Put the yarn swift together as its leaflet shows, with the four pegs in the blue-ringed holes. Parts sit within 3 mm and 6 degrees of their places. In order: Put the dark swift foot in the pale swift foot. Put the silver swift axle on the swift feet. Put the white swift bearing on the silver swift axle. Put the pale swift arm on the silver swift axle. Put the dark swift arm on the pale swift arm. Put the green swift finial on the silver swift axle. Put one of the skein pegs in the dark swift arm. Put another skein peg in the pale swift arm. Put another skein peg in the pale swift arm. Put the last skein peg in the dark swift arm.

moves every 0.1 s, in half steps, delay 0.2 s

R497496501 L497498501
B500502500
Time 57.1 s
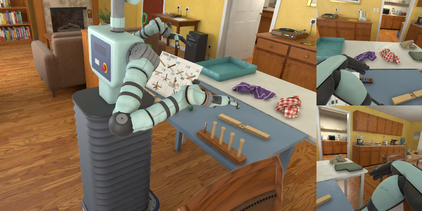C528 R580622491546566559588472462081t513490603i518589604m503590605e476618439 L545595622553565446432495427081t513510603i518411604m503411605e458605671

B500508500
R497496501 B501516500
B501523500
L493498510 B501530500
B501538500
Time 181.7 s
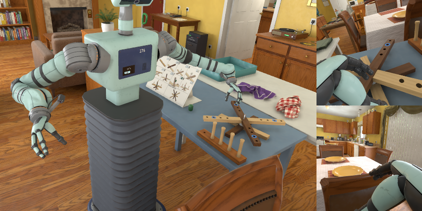C528 R428622408566566463476472407081t513490603i518589604m503590605e361618502 L621666594467586461427502568052t512493605i520429606m506428606e550613635

L468498509502538501500
L468498509502538501500
L468500509502538501500
L467502511502536501500
L468500509502536501500
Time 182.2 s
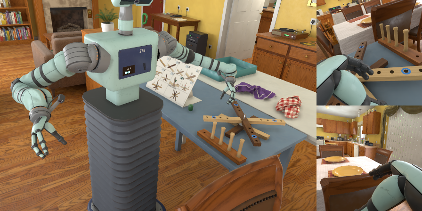C528 R428622408566566463476472407081t513490603i518589604m503590605e361618502 L611667597456587477456502590052t512493605i520429606m506428606e553612633

L468500509500538500500
L468502509500538500500
L468502509502538501500
L466502508502538501500
L466502508500538500500
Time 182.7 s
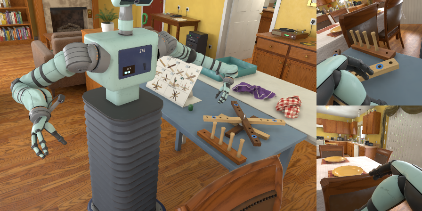C528 R428622408566566463476472407081t513490603i518589604m503590605e361618502 L602668601451587494490501600052t512493605i520429606m506428606e555611632

L465502510500536500500
L467502511500536500500
L467504511502538501500
L465506510502538501500
L466506508500538500500
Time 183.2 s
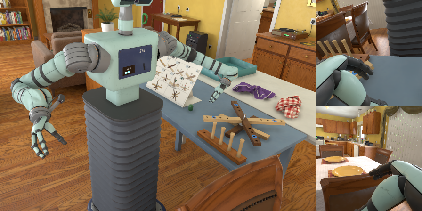C528 R428622408566566463476472407081t513490603i518589604m503590605e361618502 L593669605453587512526501596052t512493605i520429606m506428606e555609633

L465506510500538500500
L465506510501536498500
L464508510501536498500
L463508512500536500500
L465510512499536502500
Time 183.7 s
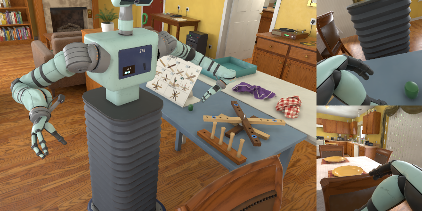C528 R428622408566566463476472407081t513490603i518589604m503590605e361618502 L583672609461588528559500581052t512493605i520429606m506428606e553608635

L465512512500538500500
L465514512500538500500
L464518514500536500500
L464524516500536500500
L470532516500530500500e480516502
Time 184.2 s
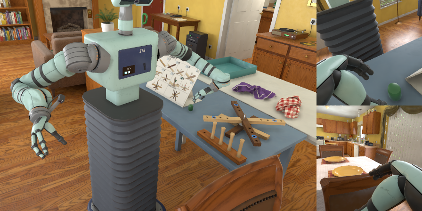C528 R428622408566566463476472407081t513490603i518589604m503590605e361618502 L574676614474588540584500554052t512493605i520429606m506428606e549609637

L477534512500520500500
L487520507500510500500
L497504501500504500500
hold
hold
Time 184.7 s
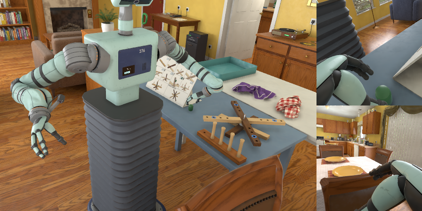C528 R428622408566566463476472407081t513490603i518589604m503590605e361618502 L567684618485588544594500533052t512493605i520429606m506428606e543614638

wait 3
L503498497
hold
L501498498
hold
L500500500
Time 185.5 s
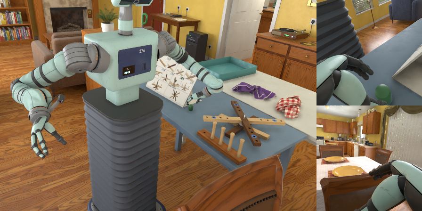C528 R428622408566566463476472407081t513490603i518589604m503590605e361618502 L567684618485588544595500532052t512493605i520429606m506428606e544614638

L497516503
L495534509
L495540509
L496536507
L499520504
L500504500
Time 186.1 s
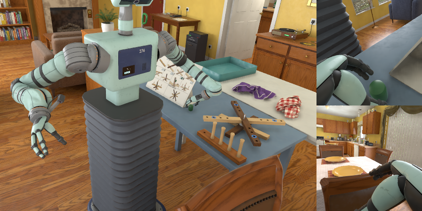C528 R428622408566566463476472407081t513490603i518589604m503590605e361618502 L566691620484588544595500533052t512493605i520429606m506428606e541619636

hold
hold
Lt500496500i500504500m500505500
hold
Lt500495500i500504500m500505500
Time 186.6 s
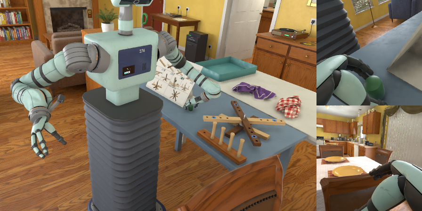C528 R428622408566566463476472407081t513490603i518589604m503590605e361618502 L566694620485588544595500532052t512493605i520429606m506429606e540621634

Lt500496500i500505500m500506500
Lt500496500i500505500m500506500
Lt500496500i500505500m500506500
Lt500496500i500506500m500506500
Lt500496500i500506500m500506500
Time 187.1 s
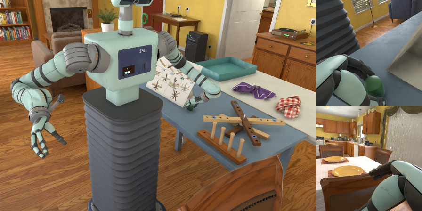C528 R428622408566566463476472407081t513490603i518589604m503590605e361618502 L566694620485588544595500532037t512487605i520436606m506438606e540621634

Lt500496500i500506500m500506500
Lt500500499i500506500m500501500
Li500506500m500501499
Lt500497500i500502500m500503499
Lt501490499i499503499m500506498
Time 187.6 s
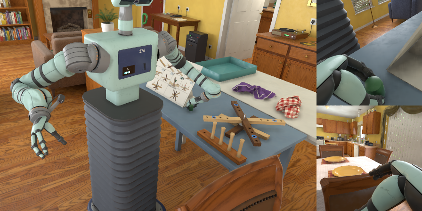C528 R428622408566566463476472407081t513490603i518589604m503590605e361618502 L566694620485588544595500532028t512485604i520444606m506443606e540621634

Lt502483497i499505498m499508497
Lt502480496i499508497m499509497
Lt501482496
L504480495500496500500t501482496m500509497e501492504
L508452488500488500500
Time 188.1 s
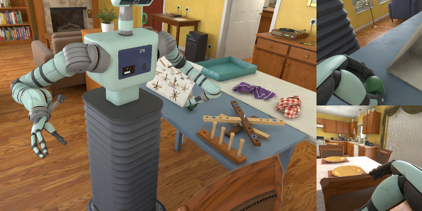C528 R428622408566566463476472407081t513490603i518589604m503590605e361618502 L566694620485588544595500532025t513482605i520445605m505445605e540621634

L513438479500480500500
L518440468500470500500
L523448461499464502500
L525458460499462502500
L526466462498462499500
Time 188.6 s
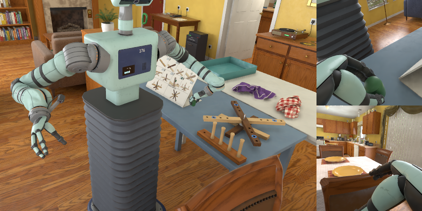C528 R428622408566566463476472407081t513490603i518589604m503590605e361618502 L568681615478588541587499549025t513483605i521446605m505445606e544613638

L526470462498462499500e509494499
L524474463500462500500e507498498
L525476466500464500500e504496499
L525478466498464499500e503500499
L525480466498462499500
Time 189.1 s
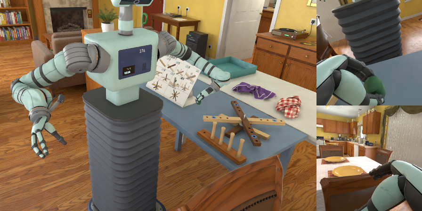C528 R428622408566566463476472407081t513490603i518589604m503590605e361618502 L575673604465589530564499577025t513483605i521446605m505445606e549609638

L527482468500462500500
L528484471500464500500
L528486471498464499500
L528486471499462497500
L527486473501462498500
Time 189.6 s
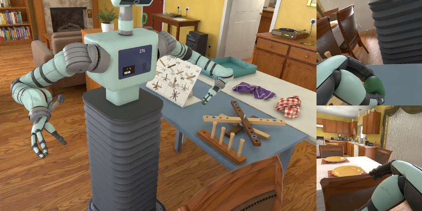C528 R428622408566566463476472407081t513490603i518589604m503590605e361618502 L582668595457589515533500594025t513483605i521446605m505445606e549609637

L529486475500464500500
L529488475500464500500
L530490476501464498500
L532490478499462497500
L531490480498462499500
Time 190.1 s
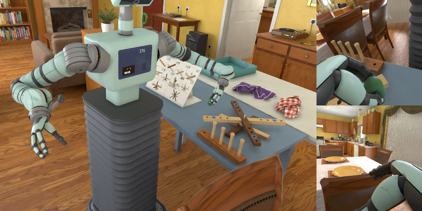C528 R428622408566566463476472407081t513490603i518589604m503590605e361618502 L591665587455589498494499600025t513483605i521446605m505445606e547610638

L531490480500462500500e488514498
L531492480501464498500
L533492483501464498500
L534492483501462498500
L534494483501462498500
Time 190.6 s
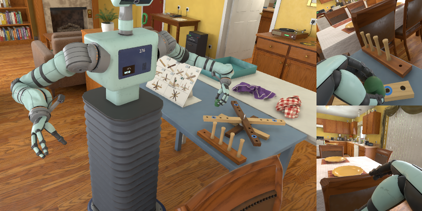C528 R428622408566566463476472407081t513490603i518589604m503590605e361618502 L599663582458589483463500593025t513483605i521446605m505445606e545613637

L536494486501464498500
L535494488501464498500
L537494488501462498500
L537496488500462500500
L537498488500464500500
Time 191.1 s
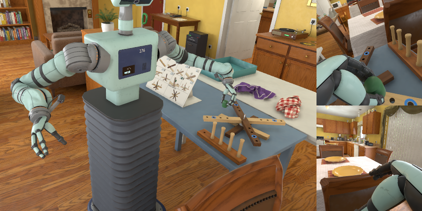C528 R428622408566566463476472407081t513490603i518589604m503590605e361618502 L609662578467590471432500574025t513483605i521446605m505445606e544614637

L538498491501464498500
L538498491501462498500
L540498492501462498500
L540498493501464498500
L539502495503464499500e511508491
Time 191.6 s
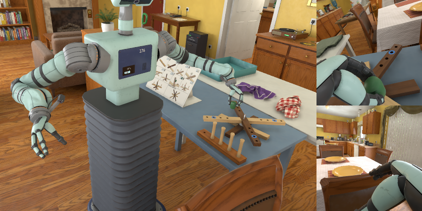C528 R428622408566566463476472407081t513490603i518589604m503590605e361618502 L621662575480590461411500545025t513483605i521446605m505445606e545614637

L541504496503462499500
L542504494500462500500
L541508496502462501500
L539514497503466499500
L532520497503472499500
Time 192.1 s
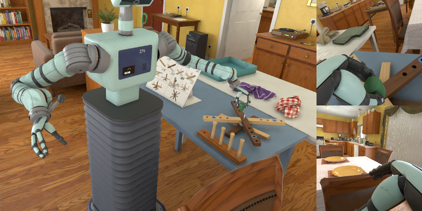C528 R428622408566566463476472407081t513490603i518589604m503590605e361618502 L633664574495590456401500511025t513483605i521446605m505445606e549616634

L520518498502482501500
hold
L501500498
hold
hold
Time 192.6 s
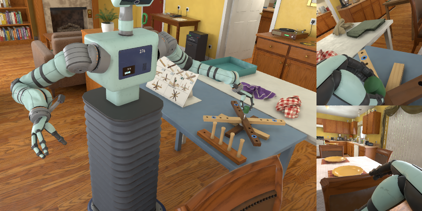C528 R428622408566566463476472407081t513490603i518589604m503590605e361618502 L639667574502590457400500493025t513483605i521446605m505445606e551622628

L502510501504498499500
L504522501507498498500
L503522499504500499500
L501516498
L500508500
L500502500
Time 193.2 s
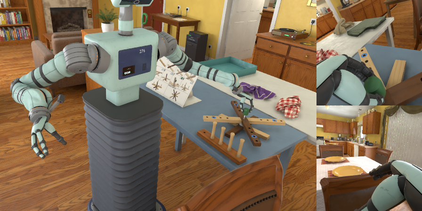C528 R428622408566566463476472407081t513490603i518589604m503590605e361618502 L639671574503592460400500493025t513483605i521446605m505445606e551624627

hold
L501498498
hold
hold
L499510497504500501500
L497522495506500500500
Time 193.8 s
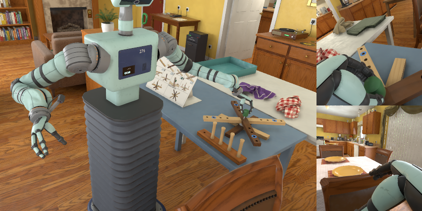C528 R428622408566566463476472407081t513490603i518589604m503590605e361618502 L639673574503592460400500493025t513483605i521446605m505445606e551625626

L499520497
L500512500
L501508498
hold
hold
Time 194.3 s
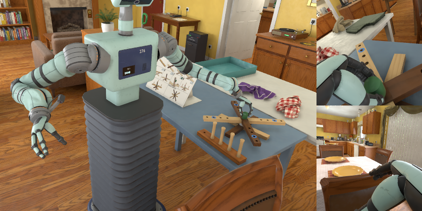C528 R428622408566566463476472407081t513490603i518589604m503590605e361618502 L639678574503593463400501493025t513483605i521446605m505445606e551627624

L498498499
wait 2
Lt501486497i498506498m500507497
Lt500495499i499502499m500503499
Lt500501500i500499500m500499500
Lt500501500m500499500
Lt500501500i500498500m500498500
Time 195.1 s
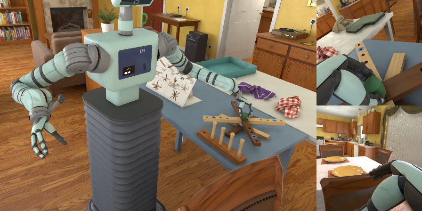C528 R428622408566566463476472407081t513490603i518589604m503590605e361618502 L639678574503593463400501493026t513483605i520445605m505444606e550627624

Lt500502500i500498500m500498500
Lt500505500i500493500m500493500
Lt500509500i500488500m500489500
Lt500505500i500490500
Lt500501500
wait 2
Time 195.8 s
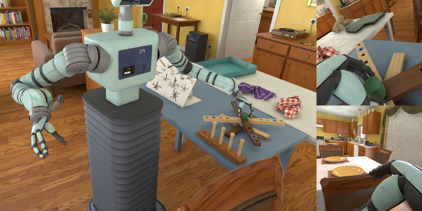C528 R428622408566566463476472407081t513490603i518589604m503590605e361618502 L639678574503593463400501493046t512491605i521433605m505433606e550627624

L500494500
L501480503
L501464504
L498460506
L498462506
L499476502
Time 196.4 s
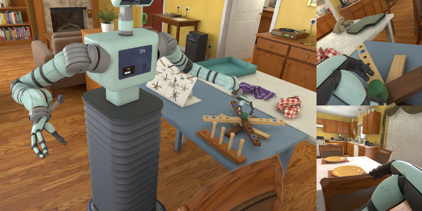C528 R428622408566566463476472407081t513490603i518589604m503590605e361618502 L639674574503593463400501493046t513490605i521431605m505431606e551625626

hold
hold
hold
L495474484498500499500t500494500i499505500m500505500
L486452464496500501500
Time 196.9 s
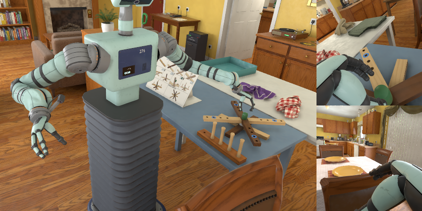C528 R428622408566566463476472407081t513490603i518589604m503590605e361618502 L639670575503593463400501493046t513490605i521431605m505431606e551622628

L473452437494500500500t500497500i500501500m500501500
L465460416492502500500t501492499i500503500m500504499
L464470405489502501500t500497499i500502500m500503499
L463478403489500501500t500492499i500505500m500506499
L461484402492500500500t500503500i500501500m500499500
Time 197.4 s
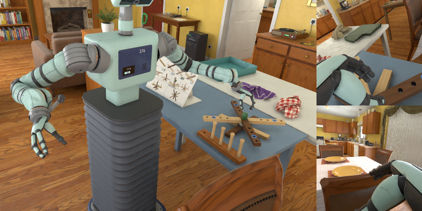C528 R428622408566566463476472407081t513490603i518589604m503590605e361618502 L632659560503590458400501493034t513483604i520436605m505436605e552623627

L461488402494500500500i500499500
L464492401494500500500
L464496401494502500500m500499500
L461500402496502501500
L461504402496500501500
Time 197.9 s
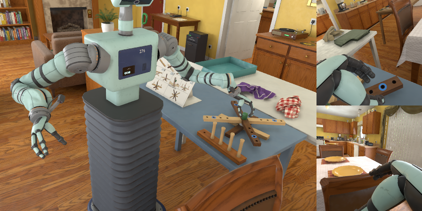C528 R428622408566566463476472407081t513490603i518589604m503590605e361618502 L622656532504587451400500493035t513484604i520437605m505437605e555633614

L463508403
L466514408
L473522425
L483526447
L491516474
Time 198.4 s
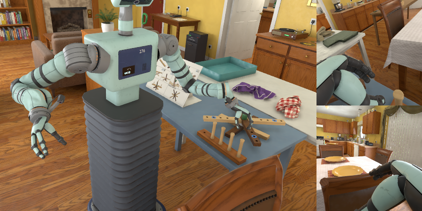C528 R428622407566566463476472407081t513490603i518589604m503590605e361618502 L612660506503586449400500493035t513485604i520437605m505437605e555643592

hold
L499498502498500499500
L501498503
hold
hold
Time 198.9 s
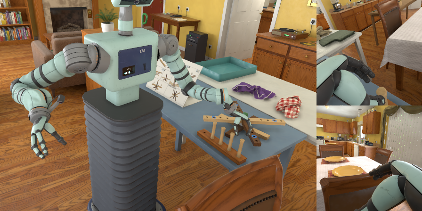C528 R428622408566566463476472407081t513490603i518589604m503590605e361618502 L610663501504586449400500493035t513485604i520437605m505437605e554645587

hold
hold
L501500503
hold
L499498502
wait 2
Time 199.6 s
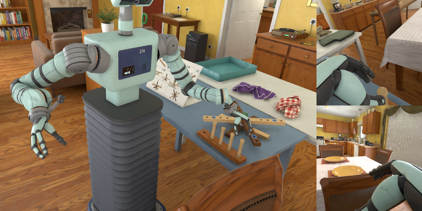C528 R428622408566566463476472407081t513490603i518589604m503590605e361618502 L610663501504586449400500493035t513485604i520437605m505437605e554645587

L502522494
L501546490
L500550487
L500544487
L502524494
L501506498
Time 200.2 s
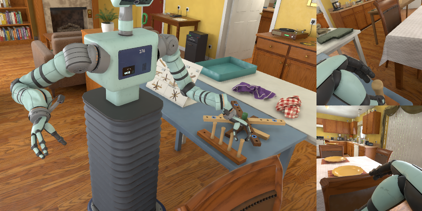C528 R428622408566566463476472407081t513490603i518589604m503590605e361618502 L610671499504586449400500493035t513485604i520437605m505437605e552646586

hold
hold
Lt500498500i500503500m500502500
Lt500492500i500509500m500508500
Lt500489500i500512500m500511500
Lt500489500i500512500m500512500
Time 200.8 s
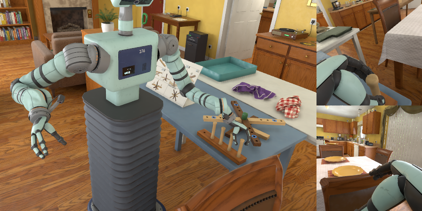C528 R428622407566566463476472407081t513490603i518589604m503590605e361618502 L610675498504586449400500493035t513484604i520437605m505437605e552647585

Lt500491500i500506500m500505500
Lt500498500i500504500m500505500
Li500503499m500501499
Lt500494498i499505498m500504498
Lt501488495i499506497m500505497
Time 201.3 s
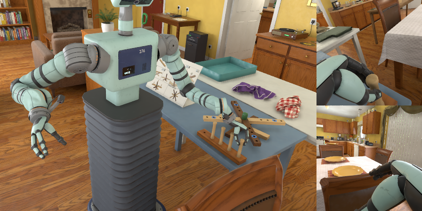C528 R428622407566566463476472407081t513490603i518589604m503590605e361618502 L610675498504586449400500493012t513473605i520449606m505449606e552647585

Lt501487496
L499496502t501487496i499507498m499506498
L500484500e510494503
L502470501i498507498e512492502
L501462503
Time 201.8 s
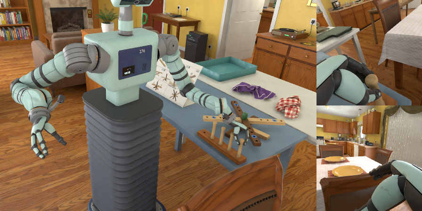C528 R428622407566566463476472407081t513490603i518589604m503590605e361618502 L610675498504586449400500493009t513472604i521451605m506450605e552647585

L501456509
L508450530500496500500
L513446554500490500500
L517448574502486501500
L519456588502484501500
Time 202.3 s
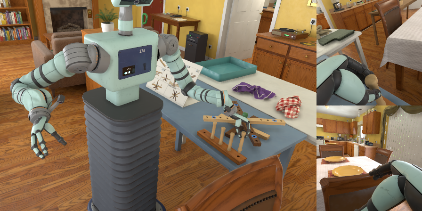C528 R428622407566566463476472407081t513490603i518589604m503590605e361618502 L611664501504586449400500492009t513472604i520451605m505450605e554645587

L521464594503482499500e490488553
L522468597503480499500e491486556
L522474597502480501500
L522478597502482501500
L524478599503482499500
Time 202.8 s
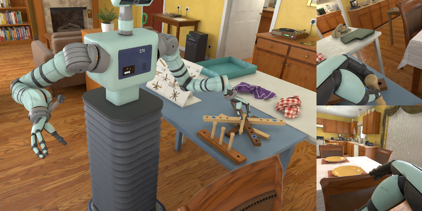C528 R428622408566566463476472407081t513490603i518589604m503590605e361618502 L616653525513586451403501476009t513472604i520451605m505450605e551643600

L524482599503480499500
L522486599502480501500e481480549
L522488599504480501500
L524488599504480499500
L524490598503480499500
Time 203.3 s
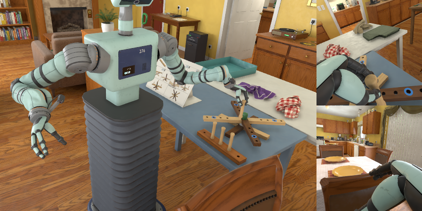C528 R428622408566566463476472407081t513490603i518589604m503590605e361618502 L623648553521587455409501459009t513472604i520451605m505450605e546638614

L522492597502480501500
L522496597502480501500
L524498598503482499500e480480531
L524502599503482499500e483480528
L522506599504480501500e485486521
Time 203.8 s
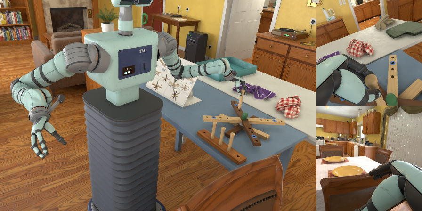C528 R428622408566566463476472407081t513490603i518589604m503590605e361618502 L629646581528588461418501443009t513472604i520451605m505450605e540634624

L523510595504480501500e489488515
L522518593503480499500e490492512
L520528586503482499500
L516538564502488501500
L509542538502492501500
